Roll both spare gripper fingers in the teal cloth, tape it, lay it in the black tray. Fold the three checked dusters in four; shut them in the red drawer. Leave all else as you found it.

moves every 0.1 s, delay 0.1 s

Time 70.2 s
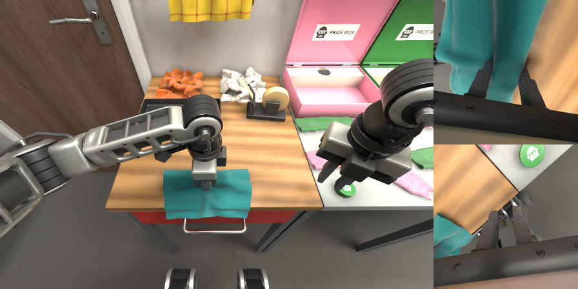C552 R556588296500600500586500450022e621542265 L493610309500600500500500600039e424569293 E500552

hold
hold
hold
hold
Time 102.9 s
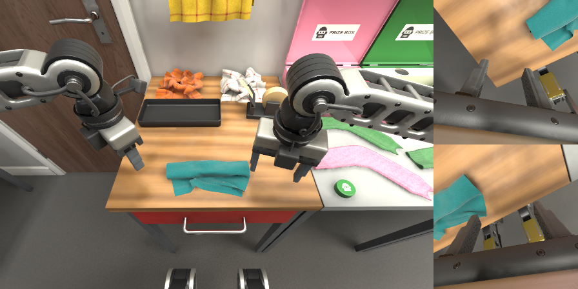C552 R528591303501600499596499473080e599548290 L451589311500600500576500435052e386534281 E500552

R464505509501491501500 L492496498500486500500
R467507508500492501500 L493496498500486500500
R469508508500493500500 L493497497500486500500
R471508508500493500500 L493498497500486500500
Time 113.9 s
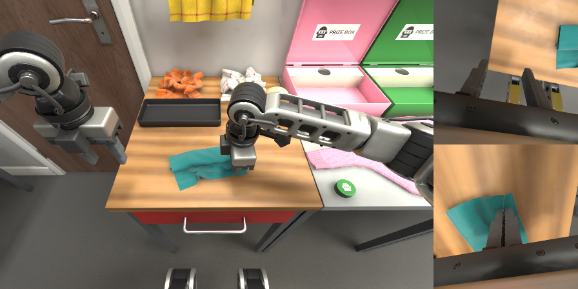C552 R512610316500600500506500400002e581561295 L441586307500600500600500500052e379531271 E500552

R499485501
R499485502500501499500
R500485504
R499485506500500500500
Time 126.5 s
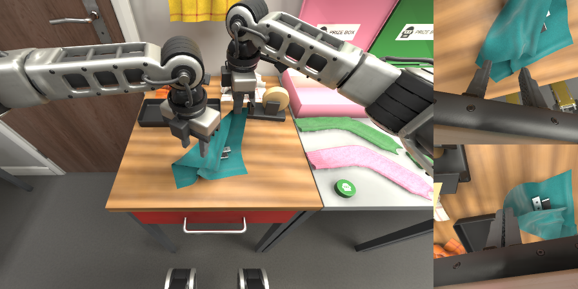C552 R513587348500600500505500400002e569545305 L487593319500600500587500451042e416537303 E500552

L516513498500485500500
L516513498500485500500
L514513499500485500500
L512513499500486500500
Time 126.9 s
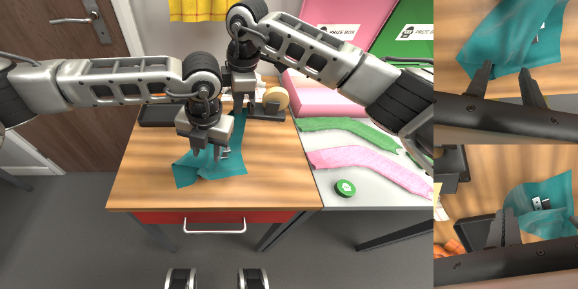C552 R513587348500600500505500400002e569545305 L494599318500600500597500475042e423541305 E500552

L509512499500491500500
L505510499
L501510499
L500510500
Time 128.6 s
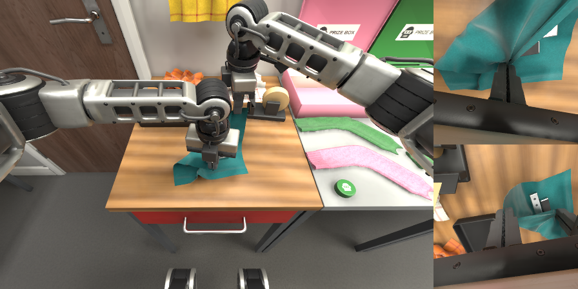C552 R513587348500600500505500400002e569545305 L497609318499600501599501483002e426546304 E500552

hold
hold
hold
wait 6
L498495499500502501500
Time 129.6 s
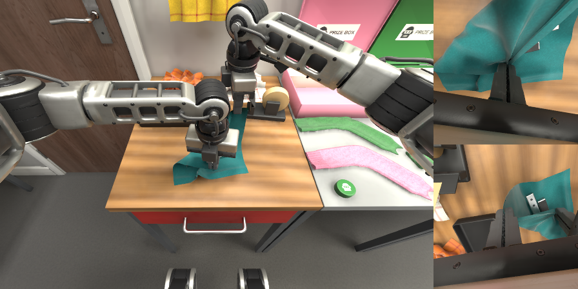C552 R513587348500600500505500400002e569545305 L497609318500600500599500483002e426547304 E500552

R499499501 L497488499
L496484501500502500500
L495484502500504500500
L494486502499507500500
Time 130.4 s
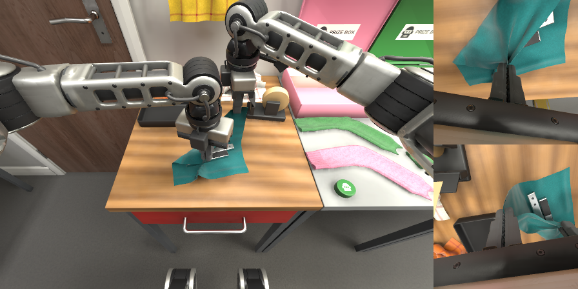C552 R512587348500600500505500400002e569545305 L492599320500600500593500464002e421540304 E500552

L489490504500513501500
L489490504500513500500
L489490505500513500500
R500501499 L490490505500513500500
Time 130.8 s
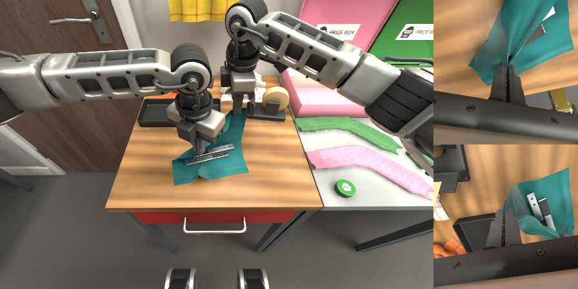C552 R512587348500600500505500400002e569545305 L487594321499600500585500447002e417537303 E500552

L490491506500513500500
L489492507500513500500
R500501500 L488494509500513500500
R501501499 L488495511500514500500
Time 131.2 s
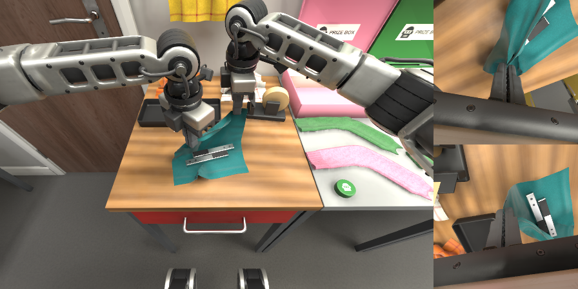C552 R512587348500600500505500400002e569545305 L483591324500600500574500433002e414535303 E500552

R501501499 L488496512500515500500
R500501499 L488496511500514500500
R500501499 L488496511500514500500
R500501499 L489496512500514500500
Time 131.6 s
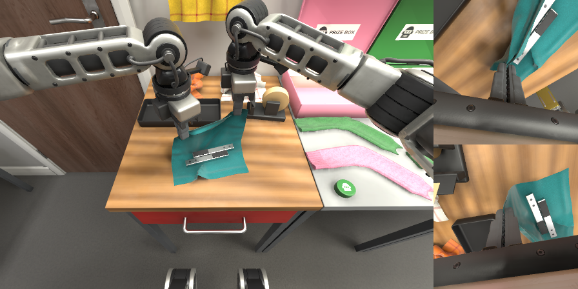C552 R513588347500600500505500400002e570545305 L478589329500600500558500419002e411534301 E500552

R501501499 L490497513500514500500
R500502499 L492499513500513500500
R500502499 L493501513500512500500
R500502499 L495503514500512500500
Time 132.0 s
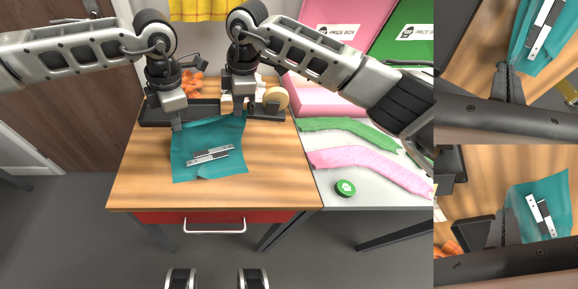C552 R513588347500600500505500400002e570546305 L473588334500600500540500408002e410533301 E500552

R500502499 L496504514500512501500
R501502499 L496504514500512501500
R501502499 L496504514501510500500
R500501499 L497502509501506500500
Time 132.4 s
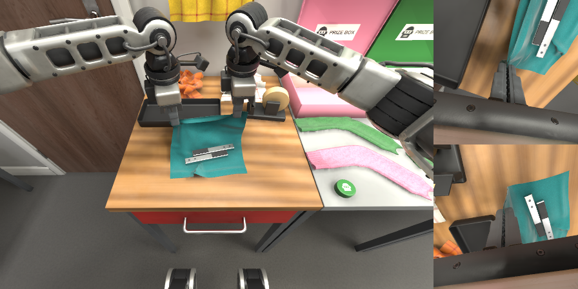C552 R513589346500600500505500400002e570546305 L471589341499600500521500402002e411533301 E500552

L499501503500502500500
hold
hold
R500504502 L500504503500501500500
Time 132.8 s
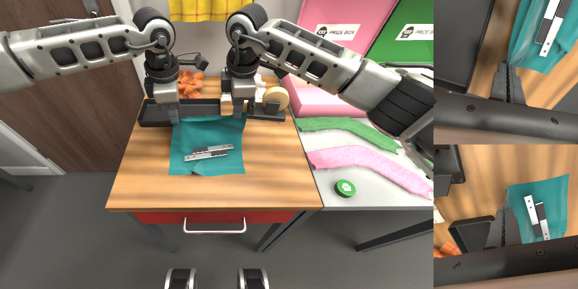C552 R513590346500600500505500400002e570546305 L471590342500600500517500402002e412533302 E500552

R501508504 L500508506500503500500
R501511504 L499510507500503500500
R500511504 L499510507500503500500
R500510504500501500500 L499510507500503500500
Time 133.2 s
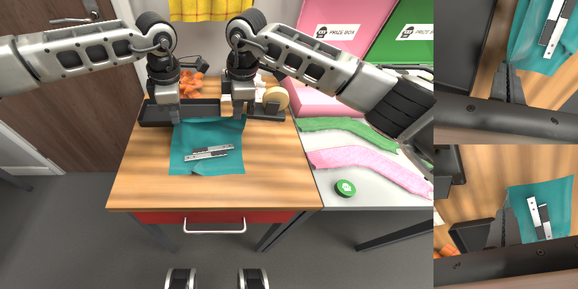C552 R513592347500600500505500400002e570547304 L471593344500600500514500401002e413534302 E500552

R501510504 L500510507
R501510504 L500510507500502500500
R501511504 L500510506500503500500
R500512503500501500500 L499511505501503500500
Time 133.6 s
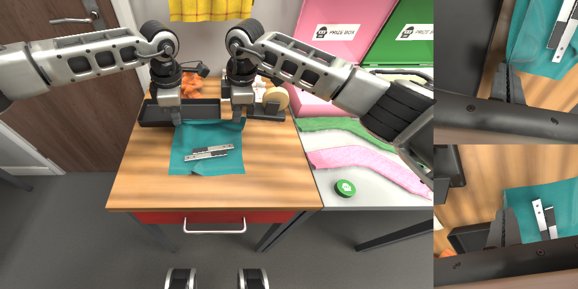C552 R513597349500600500504500400002e569549304 L471597347500600499511500401002e415536303 E500552

R500512502 L499512503501503500500
R500513502500502500500 L500513502
R500514501 L500513502500502500500
R500513501500502500500 L500513502500503500500
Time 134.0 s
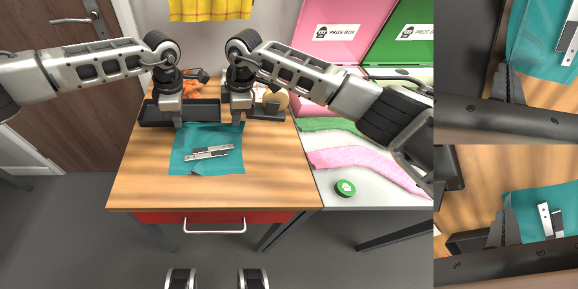C552 R513602350500600500503500400002e568551304 L471602349500600500507500400002e416539303 E500552

R500512501 L500512501
R501508501 L500508500500501500500
hold
hold
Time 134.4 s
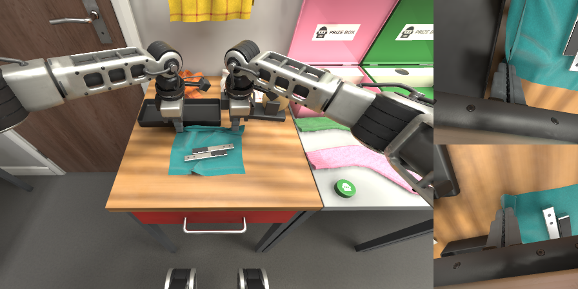C552 R513607351500600500501500400002e567553303 L471607349500600500504500400002e417541303 E500552

hold
R500500500500500500516 L499500500500500500516
hold
hold
hold
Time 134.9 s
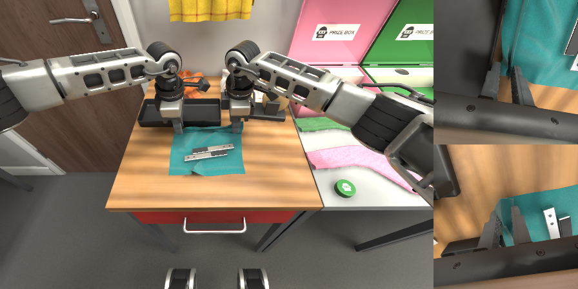C552 R513607351500600500501500400018e567553303 L471607349500600500504500400018e417541303 E500552

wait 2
R500491500500501500500 L501491501
R500483499 L500483501
R500480499 L500480500
R501483498 L499483499500499500500
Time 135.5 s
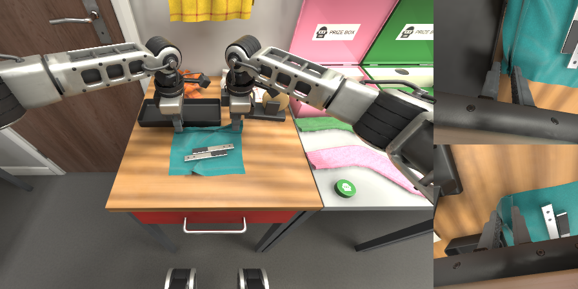C552 R513604351500600500500500400018e568552304 L471604350500600500504500400018e416539303 E500552

R502487497 L498487497500492500500
R502492494 L497491495499485500500
R502495492 L497494493499481500500
R503496492 L497495493500481500500
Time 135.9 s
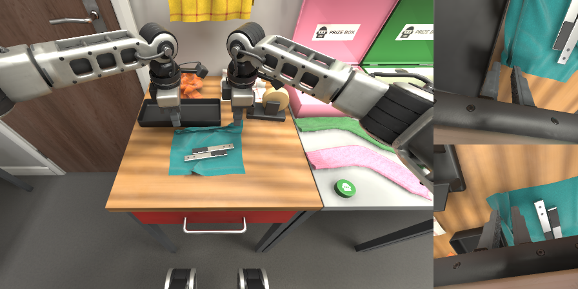C552 R513598349500600500500500400018e569549304 L470598348500600500515500401018e415537302 E500552

R503497492 L496496492500481501500
R503497492 L496496492500481501500e494495498
R503497492 L496496492500481500500
R503497492 L497496492500481500500
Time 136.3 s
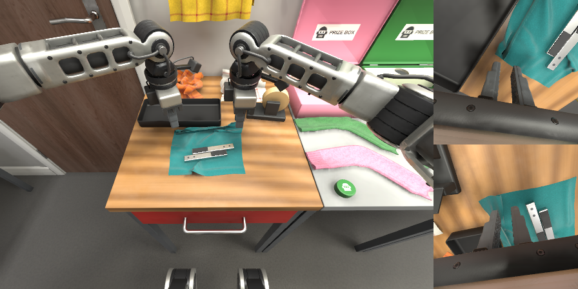C552 R515596345500600500500500400018e573550303 L468596345500600500543500410018e412536301 E500552

R503497492 L496496493500481500500
R503497492 L497496493500481500500
R503496492 L497496492500481500500
R503496492 L496496492500481500500
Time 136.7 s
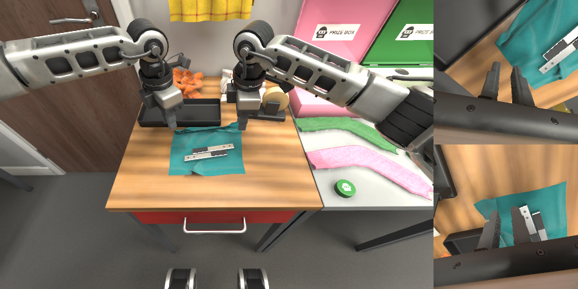C552 R516595342500600500500500400018e575550302 L467594342500600500567500426018e409535300 E500552

R503497492 L496496492500481500500
R502498491 L497497493500481500500
R501499492 L498499493500482500500
R500500493 L499500492499483500500
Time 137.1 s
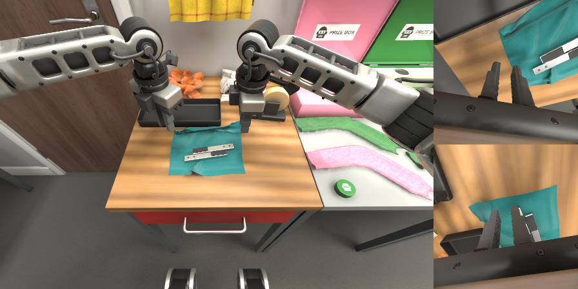C552 R517593338500600500500500400018e578550301 L465592339500600500585500448018e406535298 E500552

R500500493 L500500493499483500500
R500500493 L500500493500483500500
R499501493 L500501493500482500500
R499501493 L500501493500482500500
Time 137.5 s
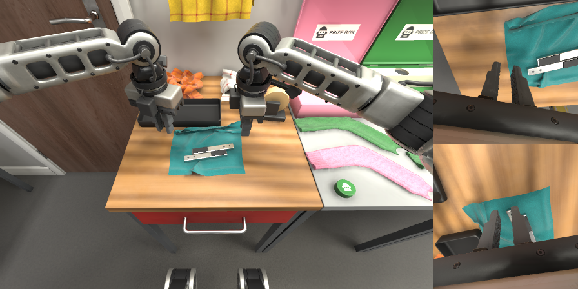C552 R517593335500600500500500400018e579551301 L465592335500600500596500472018e404535297 E500552

R499501493 L500501493500483500500
R499501493 L500500493500485500500
L500500495500490500500
R500500499
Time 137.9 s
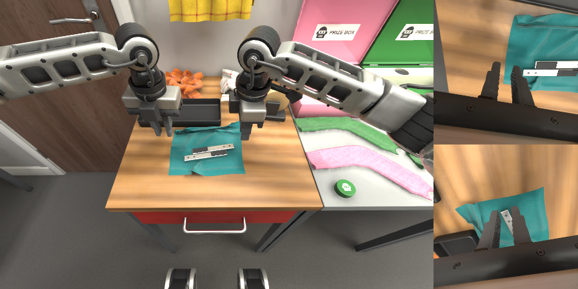C552 R517594332500600500500500400018e580552300 L465592332500600500600500497018e403536296 E500552

hold
hold
R500500497 L500501497500493500500
R500500494 L500501494500486500500
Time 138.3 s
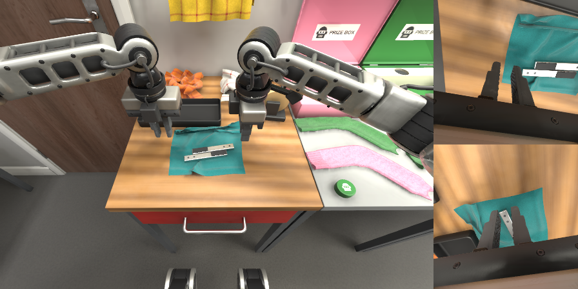C552 R517594332500600500500500400018e580552300 L465592332500600500600500502018e402536296 E500552

R499501492 L500501493500483500500
R499501493 L500500493500483500500
R500501493 L500500493500483500500
R500501493 L500501493500483500500e498497499
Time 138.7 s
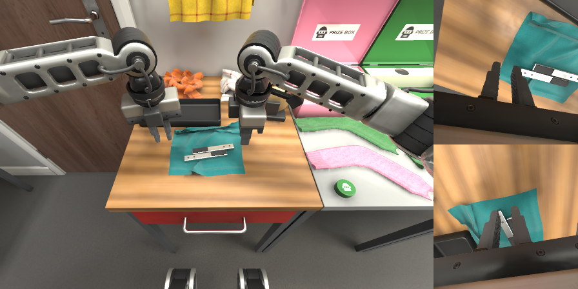C552 R516594329500600500500500400018e581552299 L465593329500600500596500527018e401537295 E500552

R499501493 L500501493500483500500e498497499
R499501493 L501501494500482500500e497501498
R499501494 L502502494500482500500
R498502495 L502502495500483500500
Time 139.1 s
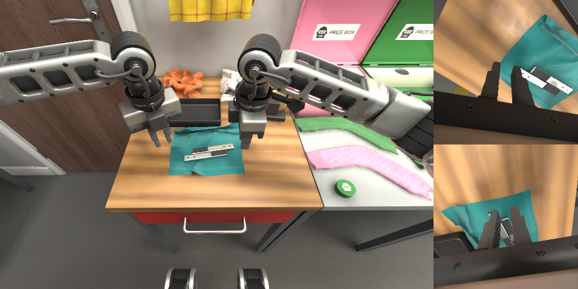C552 R516594326500600500500500400018e582553299 L466593326500600500586500551018e400537295 E500552

R498502496 L502502496500483500500
R498502496 L503503495499483500500
R498502496 L503503495499483500500
R498502496 L503503496500483500500
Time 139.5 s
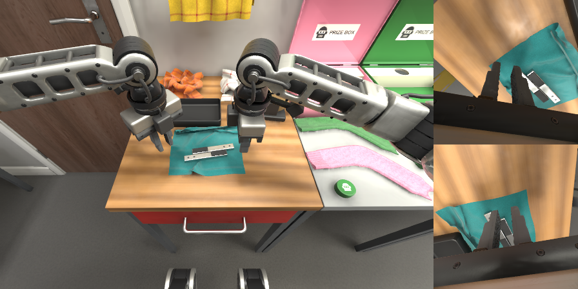C552 R515595324500600500500500400018e582554298 L467594324500600500570500572018e401538294 E500552

R498502496 L503503496500483500500
R498502496 L503503496500483500500
R498502496 L503503496500483500500
R498503496 L503503495500483500500
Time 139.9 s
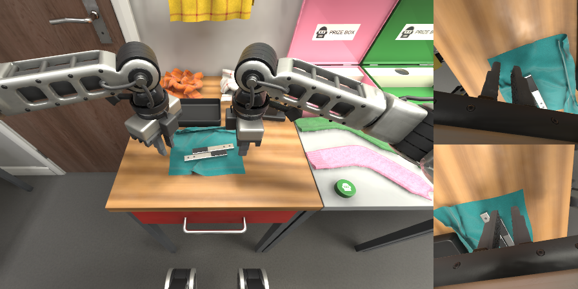C552 R515596322500600500500500400018e581555298 L468596322500600500549500587018e401539294 E500552

R499503496 L503503495500483500500
R499502496 L503503496500483500500
R499502496 L503503496500483500500
R498502496 L503503496500483500500
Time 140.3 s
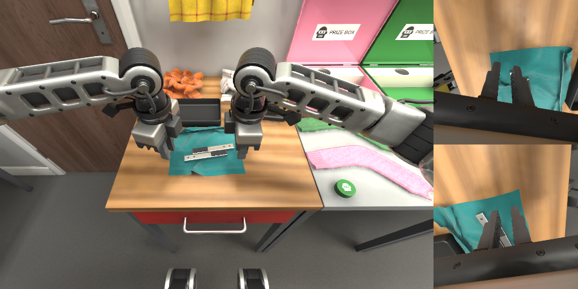C552 R514597320500600500500500400018e581555298 L469597320500600500525500597018e401541294 E500552

R498502496 L503503496500483500500
R498502496 L503502496500484500500
L502501497500490500500
hold
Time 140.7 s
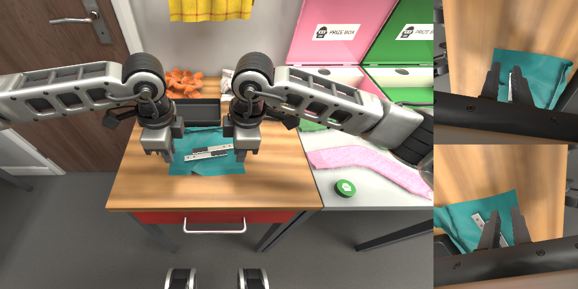C552 R513598319500600500500500400018e581556298 L470598318500600500500500600018e402543294 E500552

hold
R491500504500497500536 L494500500
R482500509500493500500 L488499499
R477500511500492500500 L485499499e488493493
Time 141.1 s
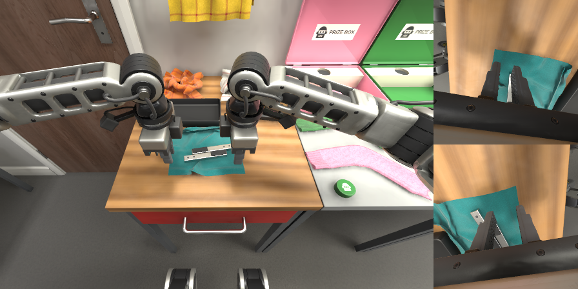C552 R510598320500600500503500400047e579556298 L469598318500600500500500600018e401543294 E500552

R478501511501492500500 L485498499e488495492
R479502511501492500500 L487498499e489497492
R480502510500493500500 L488499499
R482505510500495500500 L489499499
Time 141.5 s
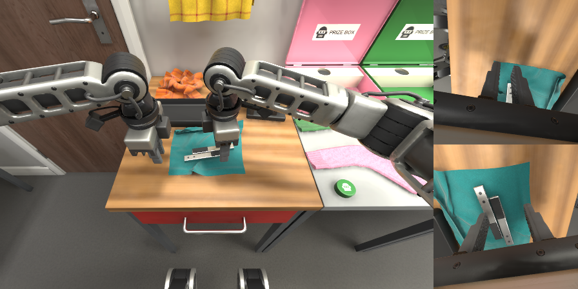C552 R501599325500600500515500401054e570555302 L463597318500600500500500600018e396541291 E500552

R485509510 L492499499
R488511509 L494500499
R491512507 L495500499
R493512505
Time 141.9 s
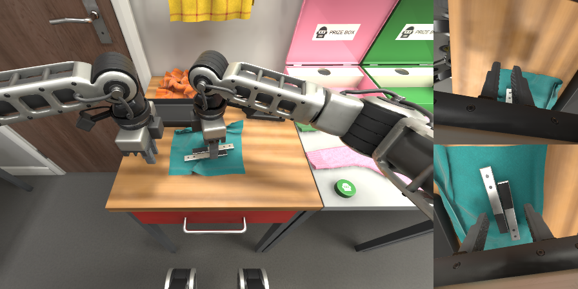C552 R495603329500600500519500402054e563555303 L459597317500600500500500600018e394540288 E500552

R496511503 L498500500
R499509501
R500509500
R500510500
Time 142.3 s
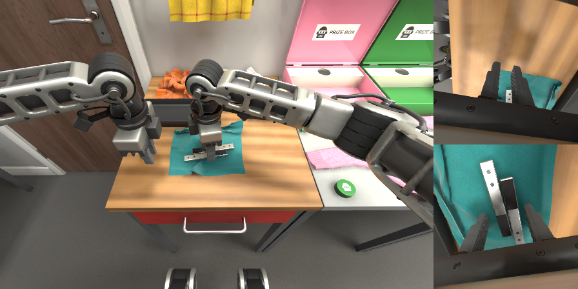C552 R494607330500600500519500402054e560556303 L459597317500600500500500600018e393540287 E500552

R500509500
R500505500
hold
hold
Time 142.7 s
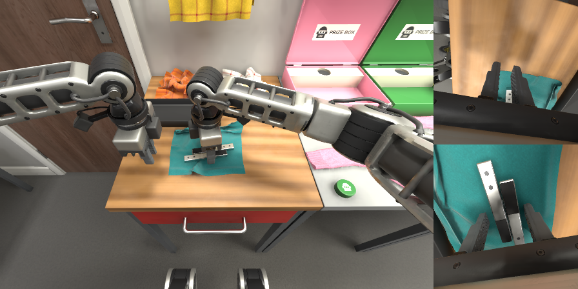C552 R494610330500600500519500402054e560558302 L459597317500600500500500600018e393540287 E500552

R500500500500500500492
hold
R500500500500500500492
hold
R500500500500500500492
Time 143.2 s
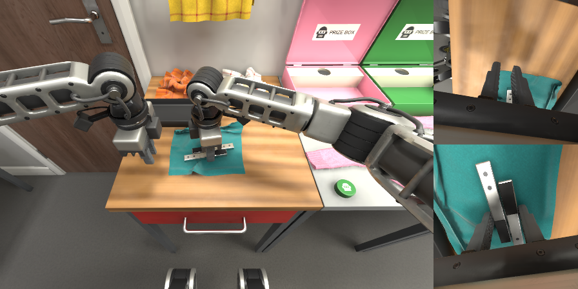C552 R494610330500600500519500402039e560558302 L459597317500600500500500600018e393540287 E500552

hold
hold
hold
R500500500500500500492
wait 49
R500498501
R500496501
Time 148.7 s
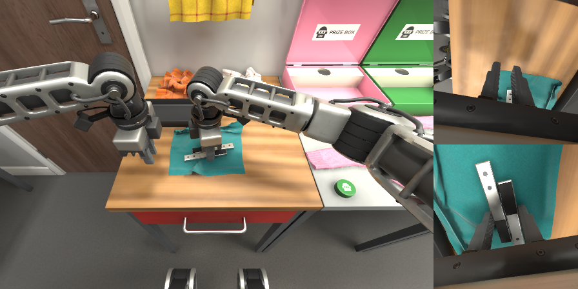C552 R494610330500600500519500402037e560558302 L459597317500600500500500600018e393540287 E500552

R499495502500501500500
R499496502
R499497503500503500500
R499498503500506500500
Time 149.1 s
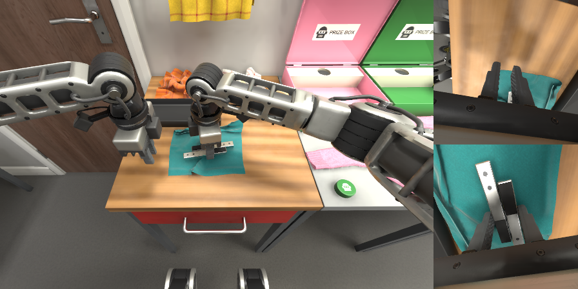C552 R493609331500600500517500402037e560557302 L459597317500600500500500600018e393540287 E500552

R499499504500508500500
R499500504500508500500
R498500504500508500500
R498501503500508500500
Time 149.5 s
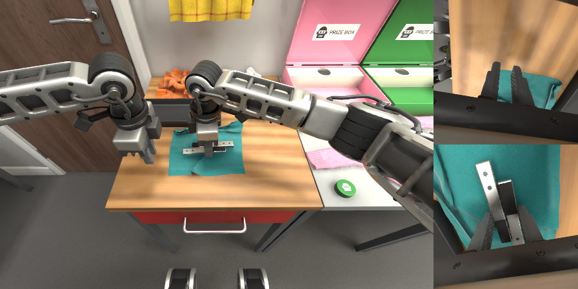C552 R493608332500600500506500400037e559557302 L459597317500600500500500600018e393540287 E500552

R499502502
R500503501
R500503501
R500503500
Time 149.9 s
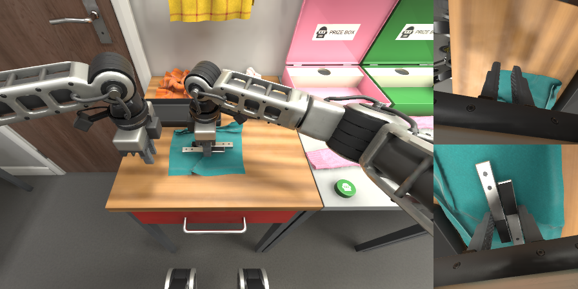C552 R493609333500600500500500400037e558557302 L459597317500600500500500600018e393540287 E500552

hold
hold
hold
R500500500500500500513
hold
